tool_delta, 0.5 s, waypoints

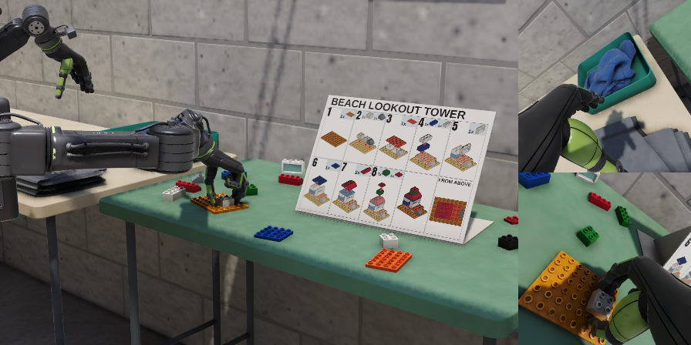R -86 540 1819, 1 100 1, 85 -1 53, 42, tips 15 18 124, 24 76 125, 6 76 125, -10 41 60, -22 41 54. L -501 315 2087, 0 100 0, -52 0 -85, 96, tips 15 12 123, 21 -106 124, 4 -106 125, -13 -107 122, -28 -104 102. Base. Camera 564, 0 25 97, 100 1 0

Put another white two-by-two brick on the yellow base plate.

R476493467500500499507t500496500i500503500m500504501r500500504l501499504 L500500500 B500500500
